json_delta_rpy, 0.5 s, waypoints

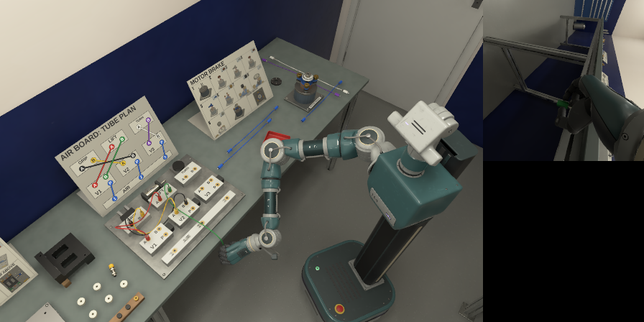R 612 -174 733, 42 -70 -57, 84 54 -5, 7, tips 17 30 107, 18 61 108, 6 44 74, -10 40 66, -21 39 60. Base. Camera 773 425 2100, -23 -57 -79, -93 37 0

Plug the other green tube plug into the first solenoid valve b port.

{"arm": {"position": {"x": -0.3, "y": 0.3, "z": 0.0}, "grip": 0.00, "thumb": {"thumb_x": 0.9, "thumb_y": 7.3, "thumb_z": -2.6}, "index": {"index_x": 1.8, "index_y": -9.7, "index_z": -2.5}, "middle": {"middle_x": 0.0, "middle_y": 0.0, "middle_z": -1.0}, "ring": {"ring_x": 0.0, "ring_y": 0.0, "ring_z": -1.0}, "little": {"little_x": 0.0, "little_y": 0.0, "little_z": -1.0}}}
